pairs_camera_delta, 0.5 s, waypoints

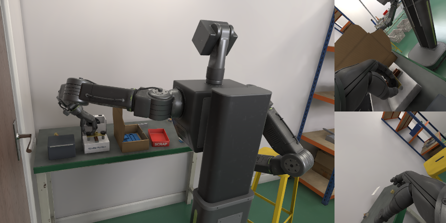R 288 135 1350, -64 -36 68, 77 -20 61, 81, tips 13 -10 103, 18 89 104, 3 90 105, -11 90 102, -24 88 86. L -398 105 1238, -8 94 34, -97 0 -23, 19, tips 12 -23 104, 20 -55 105, 5 -54 105, -8 -34 55, -18 -33 50. Base. Camera 653, 8 -94 -34

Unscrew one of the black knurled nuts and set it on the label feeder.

R: position x=+0 y=+0 z=-1 rotation rx=+0.2 ry=+0.0 rz=+0.0 index index_x=+0 index_y=+0 index_z=+0 ring ring_x=+0 ring_y=+0 ring_z=+0 | L: position x=-1 y=+1 z=-1 rotation rx=+4.5 ry=-58.5 rz=-20.7 grip=-18 thumb thumb_x=+3 thumb_y=-29 thumb_z=-12 index index_x=-2 index_y=+14 index_z=-5 middle middle_x=-1 middle_y=+14 middle_z=-6 ring ring_x=+0 ring_y=+0 ring_z=-4 little little_x=+0 little_y=+0 little_z=-4 | base forward=+0 left=+0 turn_left=+0.0
